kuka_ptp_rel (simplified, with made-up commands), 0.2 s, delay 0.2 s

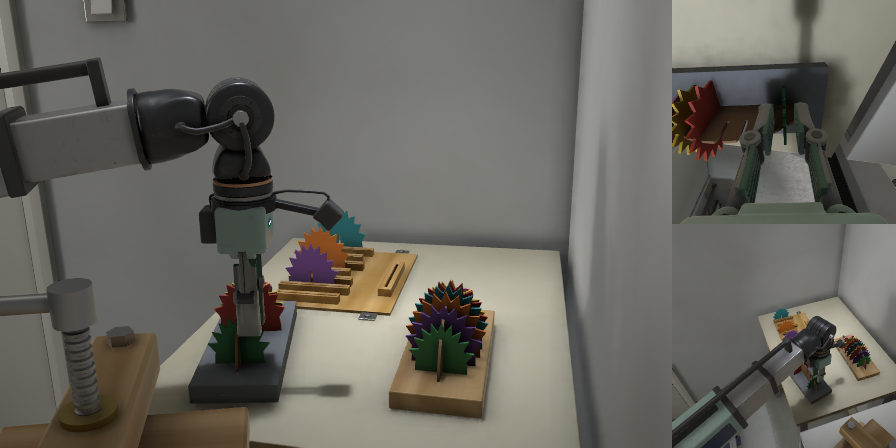R joints 65 96 94 94 0 -97 12, 316 -584 78, -1 1 -100, -98 -22 1, 20. Torso joints 545. Base. Camera -369 -871 401, 93 25 -28, 25 -97 -3

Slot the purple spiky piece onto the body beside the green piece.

PTP_REL {A1 -0.12, A2 1.02, A3 0.9, A4 0.9, A5 0.00, A6 -1.02, A7 0.11}
GRIP(20.0)
